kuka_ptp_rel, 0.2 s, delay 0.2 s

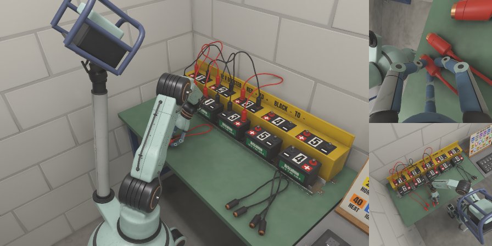R joints -31 29 95 19 77 33, 277 298 29, -62 11 -78, 77 -14 -63, 21, tips 0 -17 145, 17 8 146, -18 9 146. Torso joints 126. Base. Camera -265 -626 949, 45 65 -61, 80 -60 -5

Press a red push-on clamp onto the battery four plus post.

PTP_REL {A1 0.72, A2 -9.75, A3 9.35, A4 -6.80, A5 -7.18, A6 0.43}
GRIP(6.0)
SET_thumb({thumb_x 0.0, thumb_y 1.8, thumb_z -0.3})
SET_index({index_x -2.5, index_y -0.7, index_z -1.5})
SET_middle({middle_x 2.4, middle_y -0.9, middle_z -1.5})
